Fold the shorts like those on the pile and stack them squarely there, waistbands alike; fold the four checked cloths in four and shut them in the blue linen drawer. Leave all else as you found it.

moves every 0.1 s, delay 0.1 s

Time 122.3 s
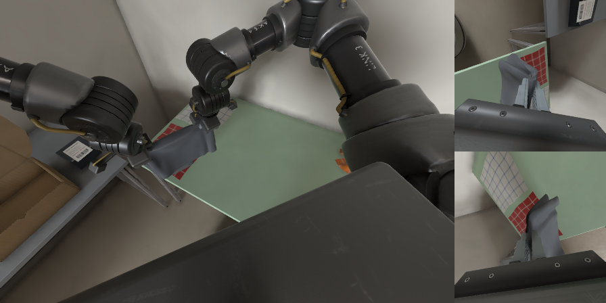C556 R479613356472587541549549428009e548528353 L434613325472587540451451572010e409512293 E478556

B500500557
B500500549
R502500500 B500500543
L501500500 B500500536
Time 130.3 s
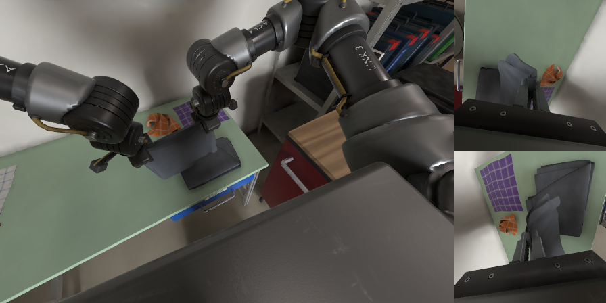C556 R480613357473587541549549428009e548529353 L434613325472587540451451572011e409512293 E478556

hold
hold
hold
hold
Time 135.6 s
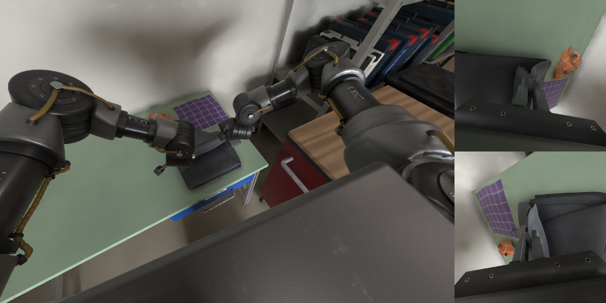C556 R500652372471581551541559430009e571561357 L452652345471581551460441570011e428552308 E478556

R508513484501500501500 L508512484
R508512485502500501500 L508512484502500501500
R508512485502500502500 L508512486
R508511487502500502500 L508512487502500501500
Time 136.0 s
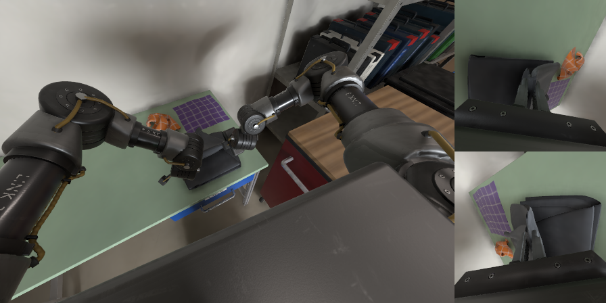C556 R503657366470579553540561431009e574566356 L455657339470579553461439569011e433558308 E478556

R507511488502500501500 L507511488502500502500
R507511489502500501500 L507511488
R506510489e505510497 L506510489502500501500
R506510489502500501500e505509497 L506510489
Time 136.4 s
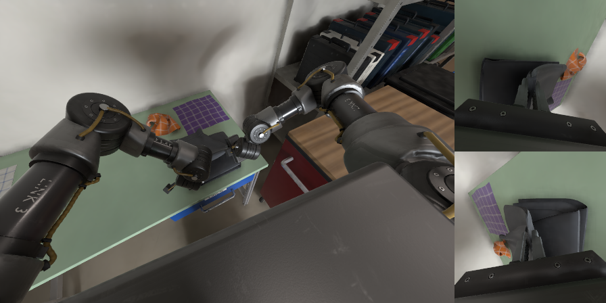C556 R506661362469578555539563433009e577571354 L458661334469578555462437568010e439563308 E478556

R504509490 L505508490502500501500
R503506494501500501500 L503505494
hold
hold
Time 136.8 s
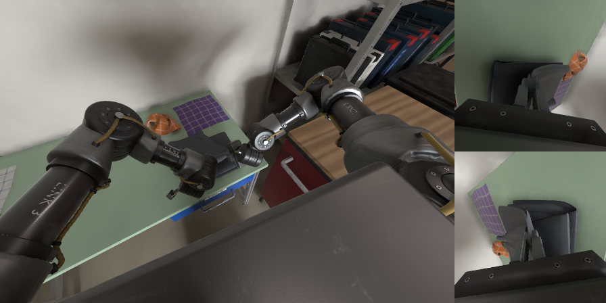C556 R507664359468576556538565434009e578575353 L460664331468576556462435566010e443568308 E478556

hold
hold
hold
R501501497 L501502496
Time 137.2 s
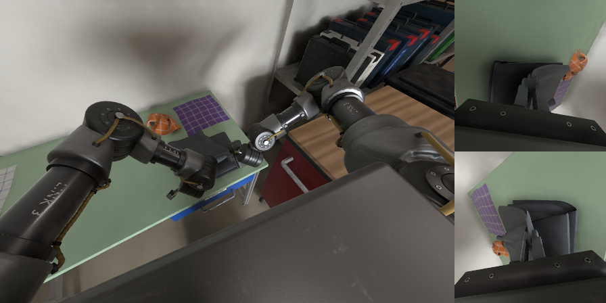C556 R507664359468576556538565434009e579575353 L460664331468576556462435566010e443568308 E478556

R502504494 L501505494
R503507491501500500500 L502508491
R503509490e506513496 L502509491
R503510491501500501500e508515494 L503510491
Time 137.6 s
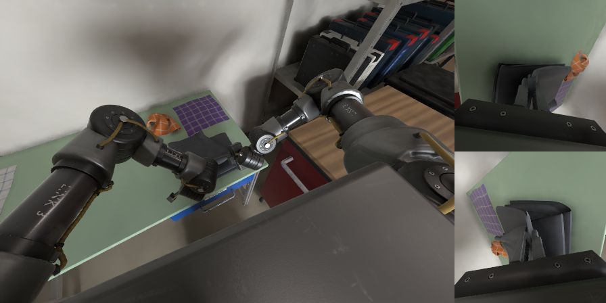C556 R508666356468576556538565434009e579576353 L460666329468576556462435566010e444570307 E478556

R504510492e508514494 L504510491501500501500
R503509494e506511495 L504510492
R502508494e504509496 L503509494
Re503506497
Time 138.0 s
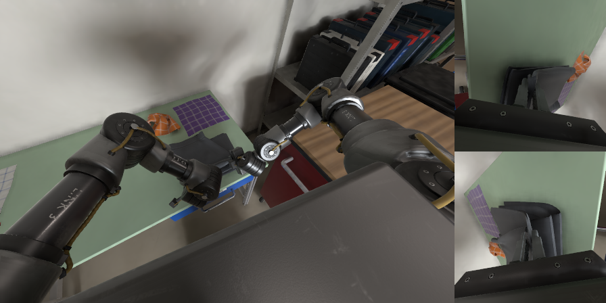C556 R509670353467576557538565434009e582581351 L461670326467575557463434565011e447574306 E478556

R501502498
L500500499
hold
hold
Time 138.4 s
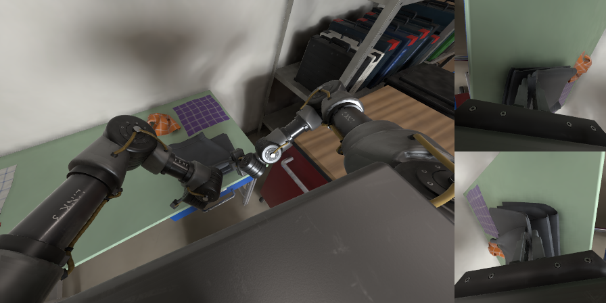C556 R509671353467575557537566435009e583583350 L462671326467575557463434565011e448576306 E478556

L500500499499500500505
R500500499500500500505e504505497 L500500499499500499510
hold
R501500499500501500507
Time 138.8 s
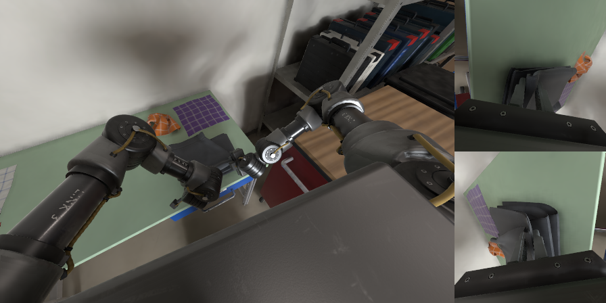C556 R509671353467575557538566435014e583583350 L462671326468576557462435566020e448575306 E478556

L501499499
R501499500500500500506 L500499499500500500506
R501498500 L500498499
L500499497
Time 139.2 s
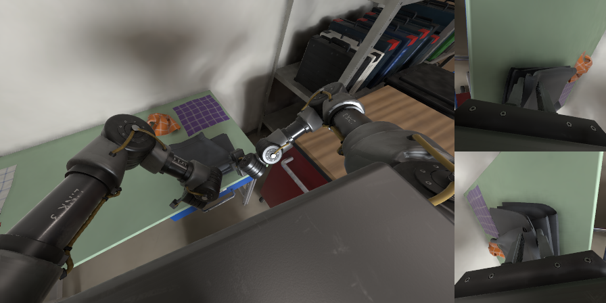C556 R510671353467575557537566434027e584584350 L462671325468576557462435566026e447575306 E478556

R502498499 L500499496
R504498499499500499500 L499498496499500499500
R507498498 L498498494e500495501
R509498498499500499500 L496497492e500494502
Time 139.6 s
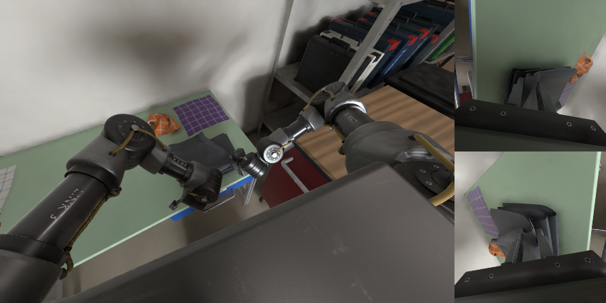C556 R511670352468576556538565434027e586583349 L461670324468577556462436566026e447574306 E478556

R511497498499500499500e513498497 L495497489499501500500e503494502
R512496498499500499510e517500495 L494496488498500500509e501493502
R513496499498500499500e516498496 L494496488498500499500e500492501
R513496499 L494495489498500499500e498492502
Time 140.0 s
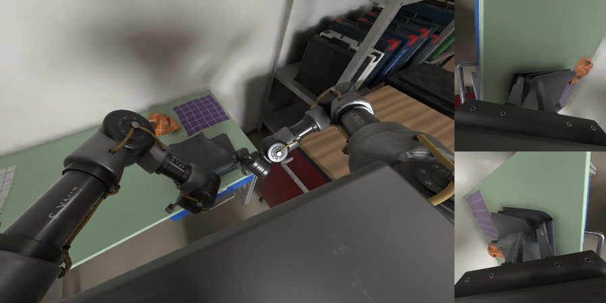C556 R515669352469577555539564433027e590583348 L459669320469578555462437568028e448573307 E478556

R513495500498500499500 L493495489498500499500
R513494500497500498500 L493494489497500499500
R513491501497500498500 L493492489497500498500
R512490501497500498500 L492491490497500498500
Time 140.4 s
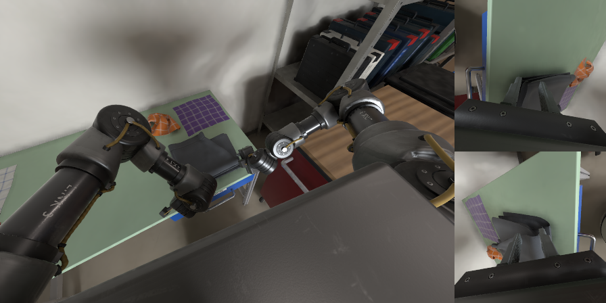C556 R520667352470579553540561431037e595580348 L457667316471580552461440570035e446570307 E478556

R510490501496500498500 L492489491496500498500
R508488501495500498500 L492488492495500498500
R506487502494500497500 L490486493495500497500
R505485503494501496500 L490485494494500496500e479472501
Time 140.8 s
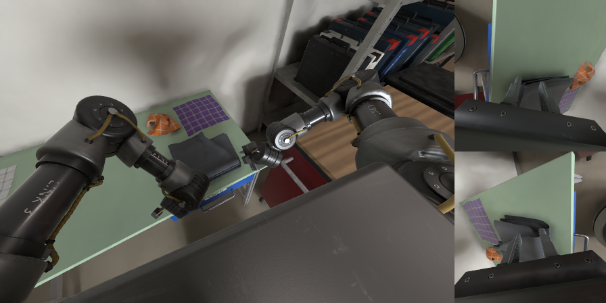C556 R524662352472583548541556428037e596574349 L454662312473584548459445573035e440565308 E478556

R504482503494501495500 L490482495494500496500e481464502
R503479502494500495500 L490479495493500496500
R502477503493500496500 L490477496493500497500
R500477503494500496500 L490478497494500497500
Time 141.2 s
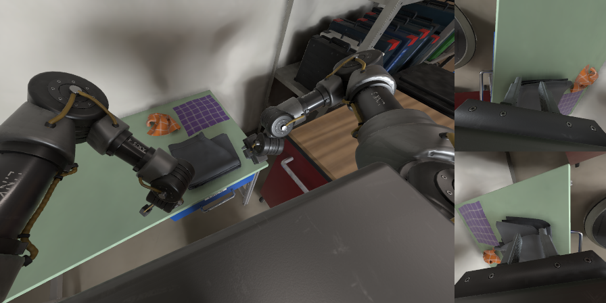C556 R526654353477589540544546423037e591560353 L449654310478589540456455578035e428550308 E478556

R499485502496500497500 L493485498496500498500
hold
hold
R501500501
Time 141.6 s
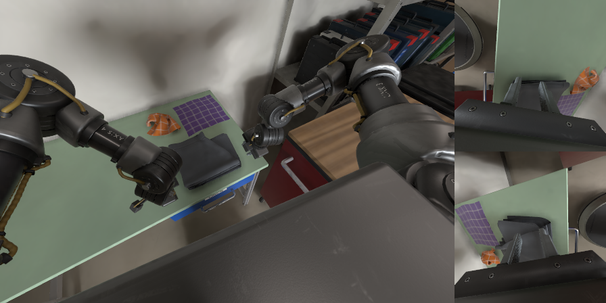C556 R526650354479591537545542421037e589556354 L448650309480591536456458579035e423546307 E478556

hold
L500500500
B501500500
B507500500
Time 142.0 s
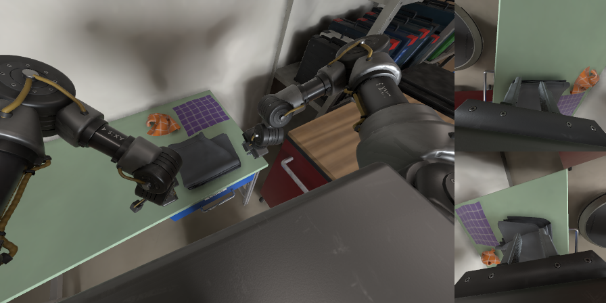C556 R526650354479591537545542421037e589556354 L448650310479591536456458579035e423546307 E478556

B518500499
B531500499
B543500499
B553500500
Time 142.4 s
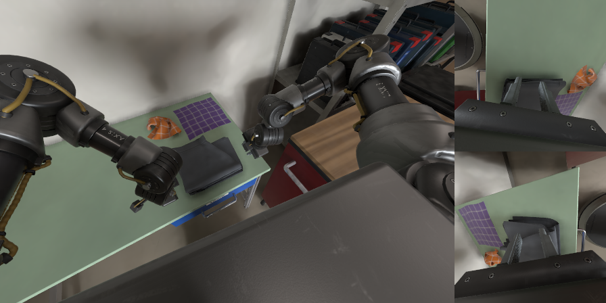C556 R526649355479590537545543422037e589556353 L447649310479591537456458579035e423546306 E478556

B560500499
B563500499
B563500499
B562500499
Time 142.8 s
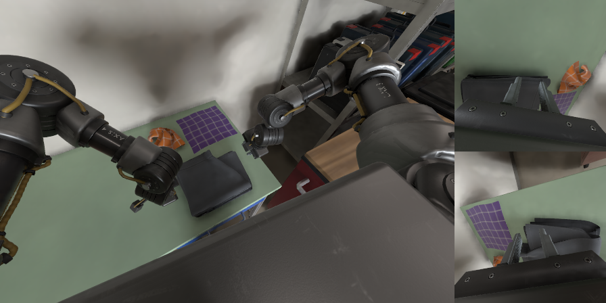C556 R526650354479591537545542421037e591556350 L448650309479591536456458579035e425546303 E478556

B556500499
B547500500
B537500500
B524500500
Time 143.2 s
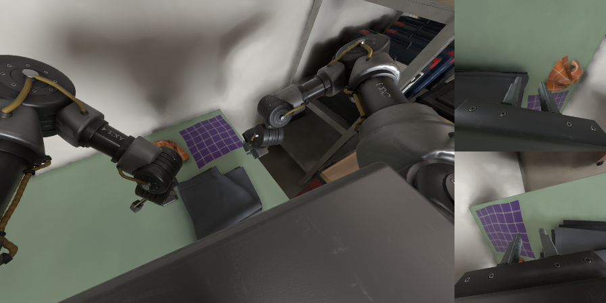C556 R526650353480591537545542421037e590556352 L448650309479591536456459579035e424546305 E478556

B510500500
hold
hold
hold
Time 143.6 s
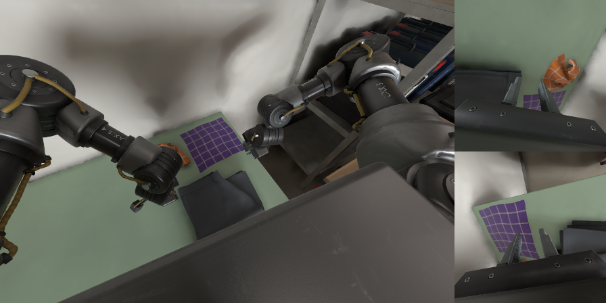C556 R526650354479591537545542421037e589556354 L448650310479591536456458579035e423546307 E478556

hold
hold
hold
hold
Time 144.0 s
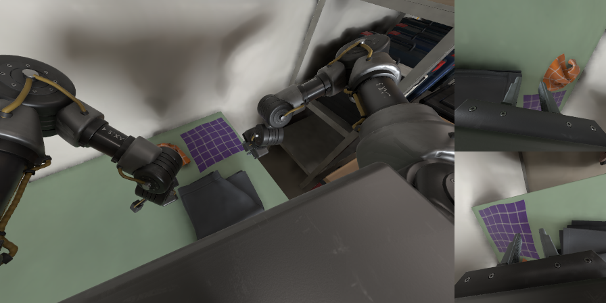C556 R526650354479591537545542421037e589556353 L448650309479591536456458579035e423546306 E478556

hold
hold
hold
E501501
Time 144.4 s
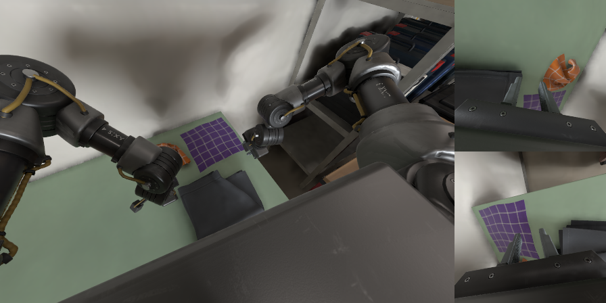C556 R526650354479591537545542421037e589556354 L448650310479591536456458579035e423546307 E478556

E516502
E544504
E573506
E588507
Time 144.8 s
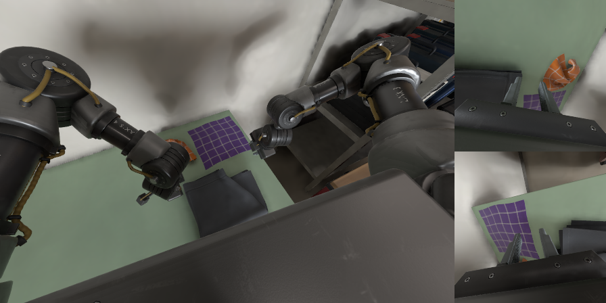C557 R538650351483591539537542417037e601556345 L456650315483591538464458583035e431546315 E484557

E581506
E554504
hold
hold
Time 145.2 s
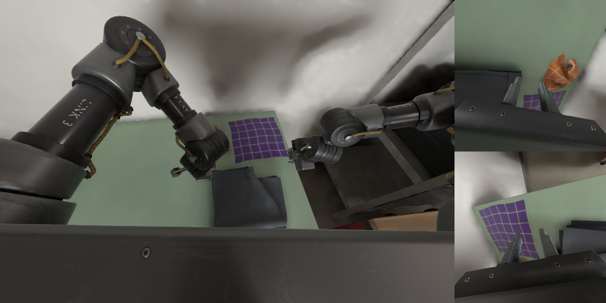C558 R572649336496591542510542410037e630555310 L483649326496591542491458590035e459545334 E502558

hold
hold
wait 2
R498499501500496498500 L498500504499506502500
R496498502499493497500 L495500509497513504500
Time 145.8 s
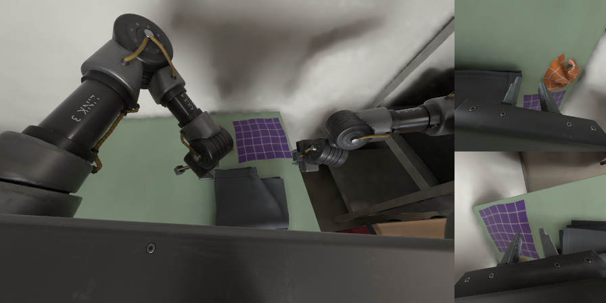C558 R574649334497591542508542410037e631555308 L485649327497591542494458591035e460545335 E503558

R493497503499491496500 L493500512496516505500
R492497503498490496500 L493500513496516505500
R493497502499490496500 L494499512496517505500
R495498502499490496500 L494499512496517505500
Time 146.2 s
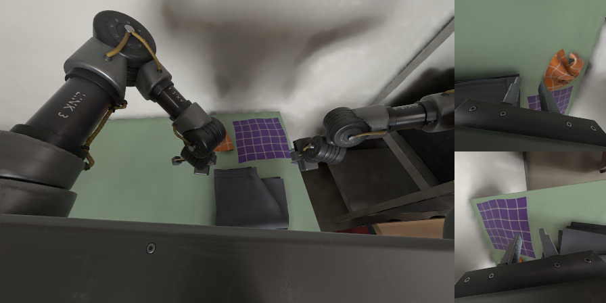C558 R572648335496591540522540411037e629553309 L483649331499593538515463592035e449544336 E503558

R495498502499490496500 L494499511496517505500
R494498503498490496500 L494500511496516504500
R493498503498491496500 L494500511496516504500
R493498503499491495500 L494500512496516505500
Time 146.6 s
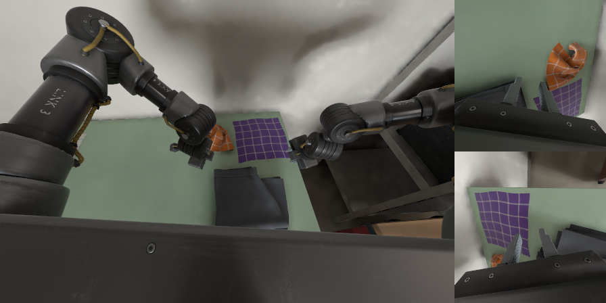C558 R570648336496592538536537414037e626552312 L480649336500595532538470587035e438543337 E503558

R493498503499490495500 L495500512496517505500
R493499503499490496500 L495500512496517505500e480504499
R493499503499490496500 L495500511496517505500e481504499
R493499503499490496500 L495500511496516505500e487501499
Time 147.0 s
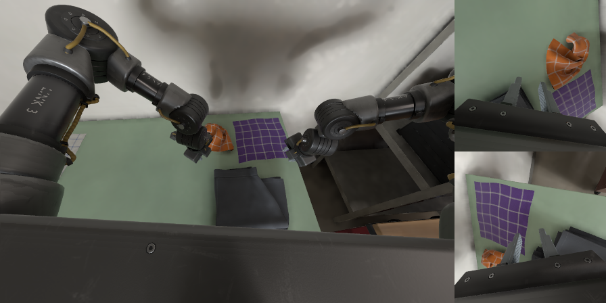C558 R568647337497593536547533418037e623551314 L478649340501596528557477579035e433543337 E503558

R493499504499490496500 L495500512496516505500
R493500504499491496500 L496500512496516505500
R493500503499491496500 L496500512497517504500
R493500503499490496500e490496506 L496500512497517503500
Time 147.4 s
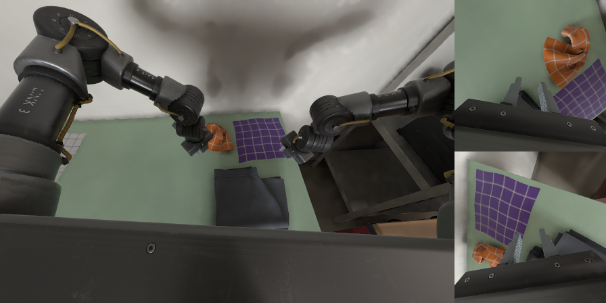C558 R565646339497594535560529425037e620550316 L477649345499598522574486566035e430543336 E503558

R493500504499490497500e492496506 L496501512497517503500
R493500504499490497500 L496501512498517502500
R494500504499490497500 L497502512498517502500e491503499
R493500504499490497500 L497502511498517502500e489508499
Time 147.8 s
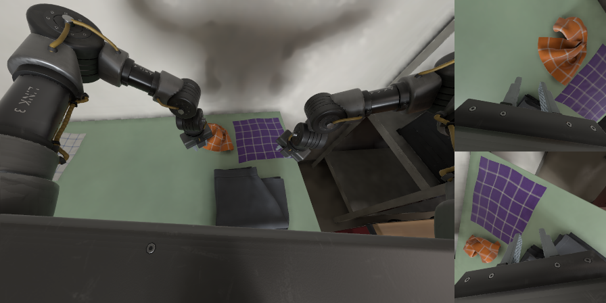C558 R562647340497594533570525434037e617549318 L475650349500598518588491547035e428542336 E503558

R492501504499489497500 L497503512498518502500e494509500
R492501504499489496500 L496504512498517502500
R493501504499490496500 L496505512498517502500
R493501504499490497500 L497505511498517502500e498505500
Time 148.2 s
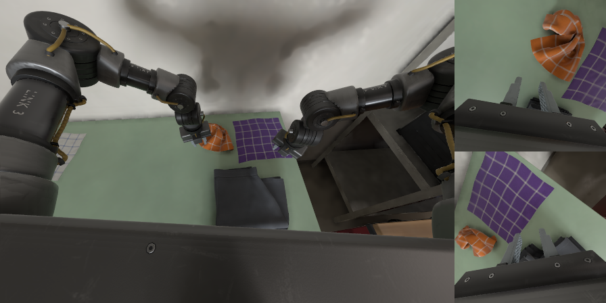C558 R559647342497595531581521445037e614549320 L474651354501599515597495525035e425545336 E503558

R493501504499490497500 L498504511498517502500e496511500
R492501504499490497500 L497505511498517502500e497508500
R491501504499490497500 L497507512498518502500e504504501
R491501505499490497500 L497507512498518502500e505503501
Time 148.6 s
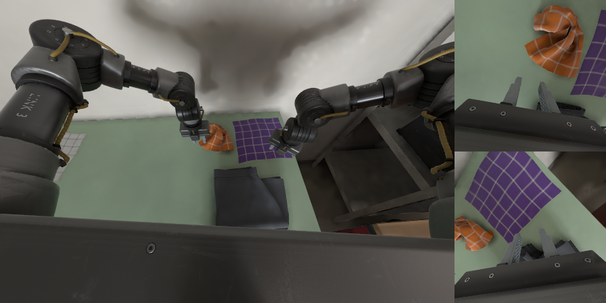C558 R556648344497596529588516456037e610548321 L472653359501599511600498502035e424548336 E503558

R492502506499490497500 L498507512498517502500e506507501
R491503505499490496500 L498508512498517502500e503512501
R490501506499490497500 L498507512498517502500e505510501
R489502505499490497500 L497509511498517502500
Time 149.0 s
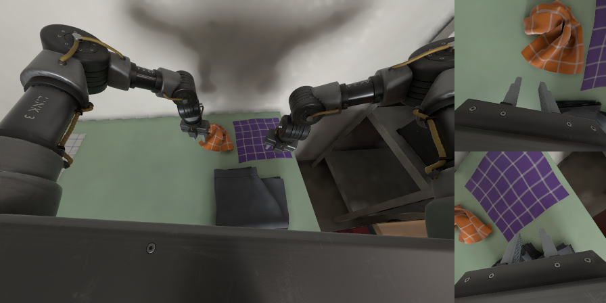C558 R552649346498596527595511470037e604549324 L471657364501600508597501475035e426552336 E503558

R489502506499489497500 L498510512498517502500
R488502507499489497500 L500511512498517502500
R486504508500489497500 L501515512498517501500
R483506508500489497500 L501520512498518501500e512519499
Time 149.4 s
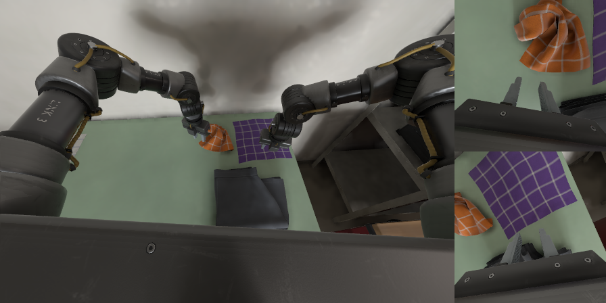C558 R548650349498597526598506484037e599549326 L471661369500600504588502453035e432555337 E503558

R481507509500489497500 L501526512498517500500e513526499
R479508510500489497500 L503531512498517500500e518531498
R478508511500489497500 L504533513498518500500e522535496
R479508510501490497500 L505532512499517500500e524535495
